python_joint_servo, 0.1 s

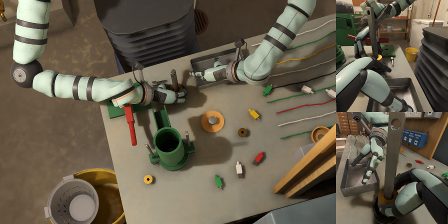R joints 47 41 -60 106 88 -47 37, 383 18 58, -44 43 -79, 70 71 0, 35, tips 12 16 104, 20 63 105, 5 64 105. L joints 58 59 -76 98 151 -66 -20, 334 124 57, -68 -18 -71, -25 97 0, 57, tips 13 9 104, 13 -86 105, 5 -37 63. Torso joints 245. Base. Camera 879 -21 1303, -33 0 -94, 26 96 -9
right.servo_j([0.829, 0.720, -1.046, 1.850, 1.534, -0.828, 0.652])
right.gripper.move(0.035)
right.move_thumb(0.012, 0.016, 0.104)
right.move_index(0.020, 0.063, 0.105)
right.move_middle(0.005, 0.064, 0.105)
left.servo_j([1.006, 1.033, -1.335, 1.717, 2.633, -1.145, -0.353])
left.gripper.move(0.057)
left.move_thumb(0.013, 0.009, 0.104)
left.move_index(0.013, -0.086, 0.105)
left.move_middle(0.005, -0.037, 0.063)
torso.move(0.245)
base.move(0.000, 0.000, 0.000)

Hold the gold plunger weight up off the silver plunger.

right.servo_j([0.896, 0.766, -1.026, 1.932, 1.564, -0.875, 0.763])
right.gripper.move(0.020)
right.move_thumb(0.014, 0.038, 0.098)
right.move_index(0.019, 0.051, 0.103)
right.move_middle(0.005, 0.052, 0.102)
left.gripper.move(0.055)
left.move_thumb(0.013, 0.007, 0.104)
left.move_index(0.013, -0.085, 0.105)
left.move_middle(0.005, -0.036, 0.063)
